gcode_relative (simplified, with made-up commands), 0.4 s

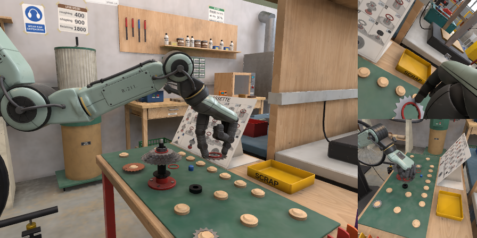R 729 -56 140, 1 0 -100, 99 11 1, 26, tips 19 24 149, 20 87 150, 8 53 77, -13 50 68. Base. Camera 456 -625 340, 27 95 -18, 96 -28 0

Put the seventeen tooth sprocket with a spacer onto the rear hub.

G91 G1 X-58.0 Y51.2 Z36.7 A0.0 B-0.1 C-0.6 S11.8
M100 (middle) 0.0 2.4 -2.2
M100 (ring) 0.0 0.8 -1.1
